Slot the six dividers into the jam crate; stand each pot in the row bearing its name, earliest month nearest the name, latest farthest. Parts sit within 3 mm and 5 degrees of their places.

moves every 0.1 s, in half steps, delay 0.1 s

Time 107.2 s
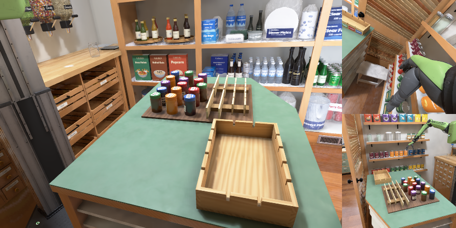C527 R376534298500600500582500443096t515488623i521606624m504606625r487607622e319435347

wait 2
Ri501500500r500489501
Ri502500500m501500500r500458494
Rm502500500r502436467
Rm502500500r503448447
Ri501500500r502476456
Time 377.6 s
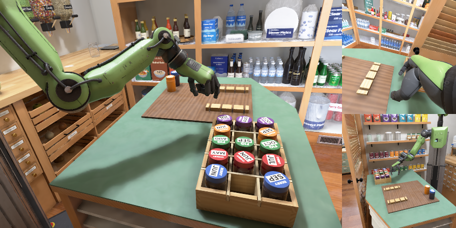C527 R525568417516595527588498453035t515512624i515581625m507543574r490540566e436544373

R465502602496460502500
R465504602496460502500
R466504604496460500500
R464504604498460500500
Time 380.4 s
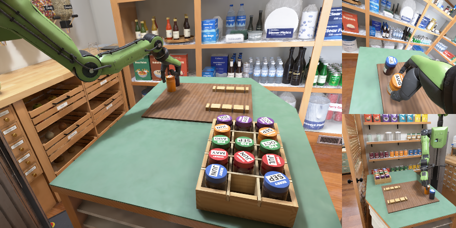C527 R495579499488598518583500555035t515512624i515581625m507543574r490540566e426540429

Rt500505500i500495500
Ri500495500
Rt500504500i500495500
Rt500504500i499500500
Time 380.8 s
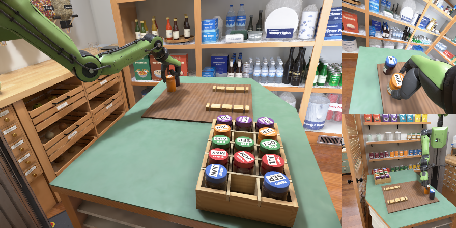C527 R495580499488598518583500555028t515517624i515577625m507543574r490540566e426540429

Ri500501500
Rt500504500i500501500
hold
Rt500504500
Rt500504499i501494499
Rt500510498i501487498m500500497r500500497
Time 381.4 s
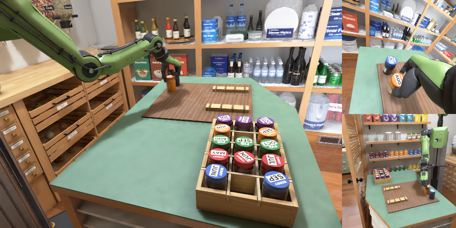C527 R495580499488598518583500555025t515521624i515577626m507543574r490540566e426540429

Rt501516496i502482496
R500498500i502483497m500500497r500500497
R500488500t502517497i502483497m500500497r500500497
R502476498t501516497m500500497
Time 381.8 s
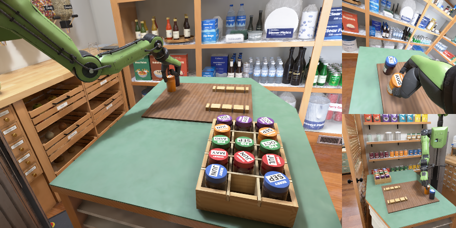C527 R495580499488598518583500555022t515522624i515575625m507543571r490540563e426540429

R505456491m500500497r500500497
R508440479500504500500m500500497r500501497
R516430458500510500500
R522432438500518500500m500500497r500501498
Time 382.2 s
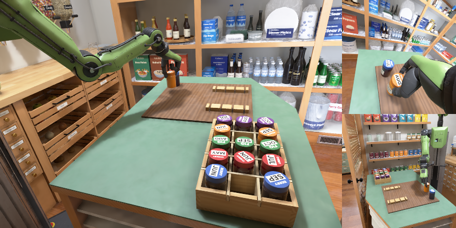C527 R496572497489598518584500554022t515522624i515575625m507543567r490540559e427540428

R532444417500524500500
R537456402500530500500t502517496m500501498r500501498
R540468394500536500500
R540478392500538500500
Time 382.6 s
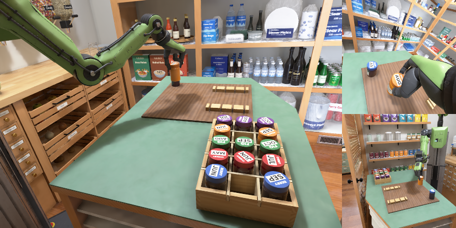C527 R502560481492598519592499540022t515522624i515575625m507543564r490542557e430542420

R542486392500538500500m500501499r500501499
R540492390498540500500
R540494392498540500500
R540498394500540500500
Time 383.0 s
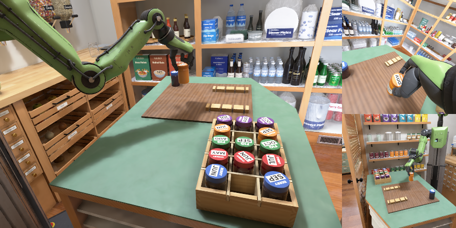C527 R511557459498598521599499513023t515522624i515575625m507545563r490543556e435544406

R540498396500542500500
R538500396500542500500
R539498398498540500500
R537498400498540500500
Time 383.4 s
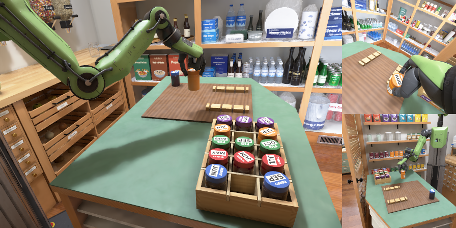C527 R519557437504598521599500483023t515522624i515575625m507545563r490543555e440543391

R535498402500540500500
R535500404500540500500
R535498404498540500500
R535496406498540500500
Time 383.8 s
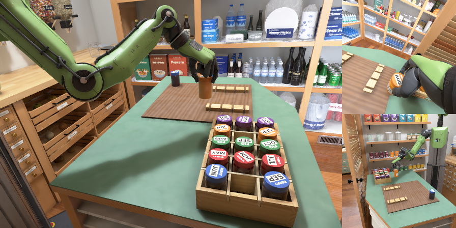C527 R527557417510598519589500455023t515522624i515575625m507545563r490543555e444540379

R533498406500540500500t503516496
R533498406500542498500
R535498404500540498500
R535496402498540500500
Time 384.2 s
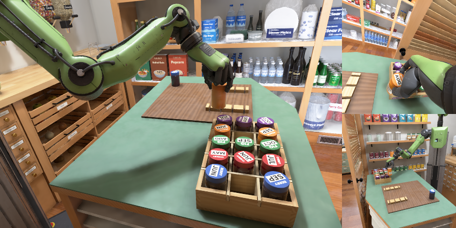C527 R534557398515598515573500431023t516522624i515575625m507545563r490543555e448534371

R537498400498540500500
R535498402500538500500
R527498421500528500500
R517496444498518500500
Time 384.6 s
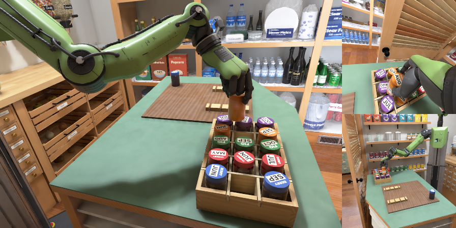C527 R542557378518598510550500414023t516522624i515575625m507545563r490543555e453527366

R507496471498508498500
hold
hold
R498498500500500500500
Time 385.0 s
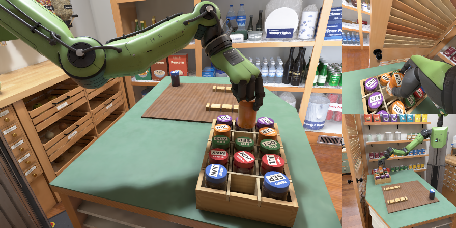C527 R545557370519598508543499410023t516522624i515575625m507545563r490543555e455525365

hold
R498502500
R498516502500496500500
R498536502498492500500
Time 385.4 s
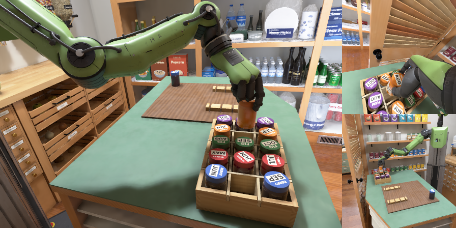C527 R545557370519598508543499410023t516522624i515575625m507545563r490543555e455525365

R496560502498486500500
R498574502498482500500
R498576502498482500500
R498564502500486498500
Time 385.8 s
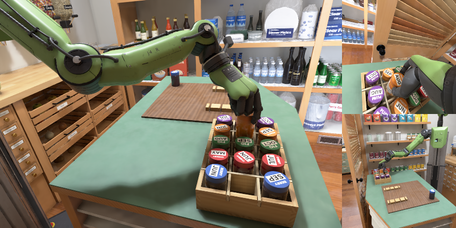C527 R544569370518598509551498414023t517522624i515575625m507545563r490543555e452528364

R498546502500490498500
R500528500500492500500
R500512500
Rt500516496
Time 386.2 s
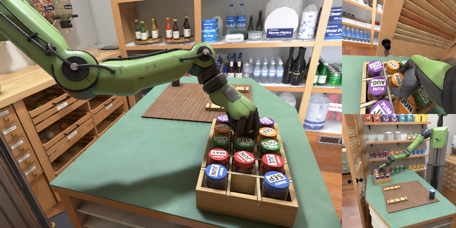C527 R544579370517598510558498419023t517522624i515575625m507545563r490543555e449531365

hold
hold
Rt500508499i500491499
Rt501500500i500499500
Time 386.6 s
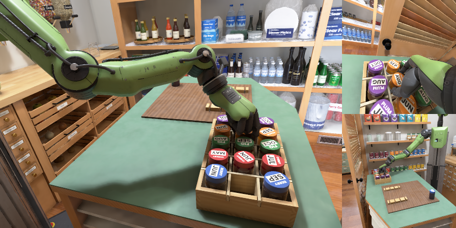C527 R544580370517598510558498419023t516522624i515575625m507545563r490543555e449531365

Rt500498500i500501500
Rt500497500i500503500
Rt500496500i500503500
R500498502t500493500i500505500m500499503r500499503
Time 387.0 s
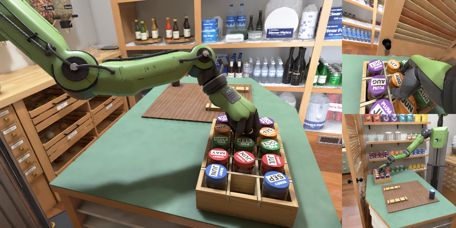C527 R544580370517598510558498419026t516520624i515578626m507545563r490543555e449531365

R500486502500504500500t499492500m500499506r500498506
R500470502500508500500t499493500i500501500m500498507r500497507
R498450504500510498500t499498500m500499507r500498506
R497442512500506500500m500500505r500499505
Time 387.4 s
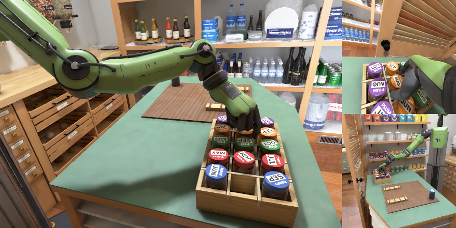C527 R544576371518598510555498417035t516512624i515581626m507543569r490540562e450530365

R491446537498494502500r500500503
R486460566498480504500m500501502
R484476582496468504500
R484486584496462504500r500500501
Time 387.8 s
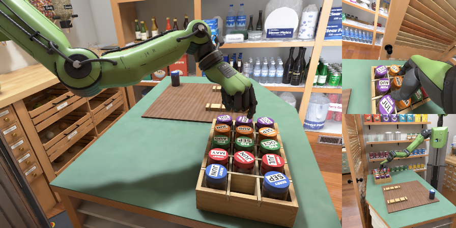C527 R542566380516598510561498421035t515513624i515581626m507544574r490540565e451530366

R486496582496462504500
R487500580496462504500
R489502579496460504500
R489502579494460505500
